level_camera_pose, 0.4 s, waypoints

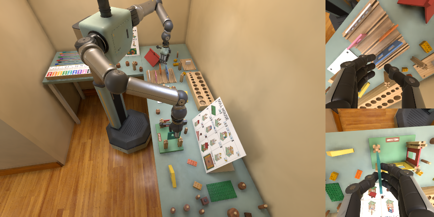R 91 827 481, -1 100 7, -16 -7 98, 0, tips 0 -9 145, 23 8 146, 0 8 146, -23 8 146. L 41 841 1250, 1 100 0, 60 0 80, 20, tips 0 19 145, 23 -18 147, 0 -18 147, -23 -18 147. Base. Camera 1035, 2 78 63, 100 -2 0
R523707370499600507484493598000t500500500i500500500m500500500r500500500 L510710562501600500560500580020t500500500i500500500m500500500r500500500 B500500500

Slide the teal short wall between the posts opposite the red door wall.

R523710370500600506483494598000t500523488i500487493m500480489r500487494 L510710562501600500560499580020m500499500 B500500499
